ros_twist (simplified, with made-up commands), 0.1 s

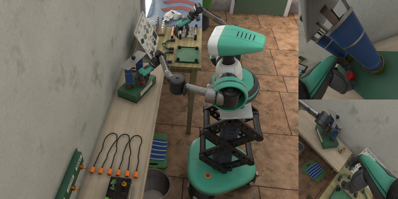R 353 -433 272, 0 -1 -100, 98 20 0, 42, tips 15 18 125, 24 75 125, 7 76 126, -10 40 66, -21 39 60. L 590 -113 86, 9 11 -99, -87 -48 -13, 41, tips 15 -19 124, 23 -74 125, 6 -75 125, -10 -40 66, -21 -39 59. Base. Camera 289 1436 1316, 12 -74 -66, -99 -15 -2

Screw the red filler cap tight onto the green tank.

right_twist: {linear: {x: 0.000, y: 0.000, z: 0.000}, angular: {x: 0.00, y: 0.00, z: 0.00}}
right_gripper: {position: 0.042}
right_thumb: {thumb_x: 0.000, thumb_y: 0.000, thumb_z: 0.000}
right_index: {index_x: 0.000, index_y: 0.000, index_z: 0.000}
right_middle: {middle_x: 0.000, middle_y: 0.000, middle_z: 0.000}
right_ring: {ring_x: 0.000, ring_y: 0.000, ring_z: 0.000}
right_little: {little_x: 0.000, little_y: 0.000, little_z: 0.000}
left_twist: {linear: {x: 0.000, y: 0.000, z: 0.000}, angular: {x: 0.00, y: 0.00, z: 0.00}}
left_gripper: {position: 0.040}
left_thumb: {thumb_x: 0.000, thumb_y: 0.000, thumb_z: 0.000}
left_index: {index_x: 0.000, index_y: 0.000, index_z: 0.000}
left_middle: {middle_x: 0.000, middle_y: 0.000, middle_z: 0.000}
left_ring: {ring_x: 0.000, ring_y: 0.000, ring_z: 0.000}
left_little: {little_x: 0.000, little_y: 0.000, little_z: 0.000}
cmd_vel: {linear: {x: 0.000, y: 0.000}, angular: {z: 0.00}}
